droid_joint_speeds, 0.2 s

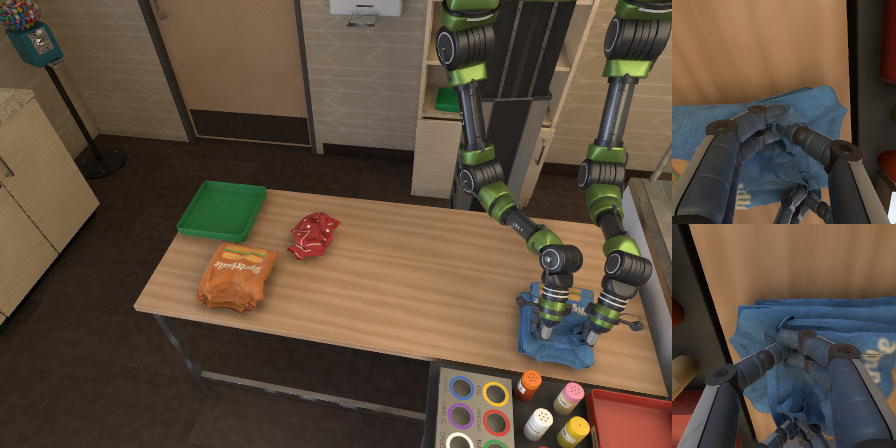R joints -23 23 75 -23 -64 -143, 635 -29 70, 0 0 -100, -99 17 0, 0, tips 0 -2 140, 12 2 142, -12 8 144. L joints -10 22 76 15 -60 156, 656 94 70, 0 0 -100, 86 -51 0, 0, tips 0 1 140, 12 -6 145, -12 -7 144. Torso joints 678. Base. Camera 1272 -495 1190, -68 -7 -73, -3 100 -6

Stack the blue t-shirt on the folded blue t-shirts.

[0.00, 0.01, -0.02, 0.00, 0.01, 0.00, 1.00, 0.000, 0.000, 0.000, 0.000, 0.000, 0.000, 0.000, 0.000, 0.000, 0.00, 0.00, 0.00, 0.00, 0.00, 0.00, 1.00, 0.000, 0.000, 0.000, 0.000, 0.000, 0.000, 0.000, 0.000, 0.000, 0.000, 0.000, 0.000, 0.00]
